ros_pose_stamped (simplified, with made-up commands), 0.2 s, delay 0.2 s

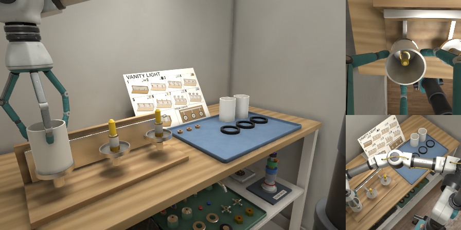R 571 224 191, 0 0 -100, -62 -78 0, 73, tips 0 -39 199, 39 23 199, -38 23 199. Base. Camera 36 349 369, 66 -69 -30, -73 -68 -3
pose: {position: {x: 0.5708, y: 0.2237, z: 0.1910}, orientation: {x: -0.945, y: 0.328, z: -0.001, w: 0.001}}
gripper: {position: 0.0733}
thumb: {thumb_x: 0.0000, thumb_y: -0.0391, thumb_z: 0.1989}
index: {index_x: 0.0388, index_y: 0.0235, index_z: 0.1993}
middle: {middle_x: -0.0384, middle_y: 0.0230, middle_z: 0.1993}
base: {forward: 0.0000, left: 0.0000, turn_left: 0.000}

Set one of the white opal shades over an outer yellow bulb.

pose: {position: {x: 0.5708, y: 0.2236, z: 0.1924}, orientation: {x: -0.945, y: 0.328, z: -0.001, w: 0.001}}
gripper: {position: 0.0795}
thumb: {thumb_x: 0.0000, thumb_y: -0.0417, thumb_z: 0.1989}
index: {index_x: 0.0415, index_y: 0.0259, index_z: 0.1995}
middle: {middle_x: -0.0421, middle_y: 0.0254, middle_z: 0.1994}
base: {forward: -0.0001, left: 0.0001, turn_left: 0.000}
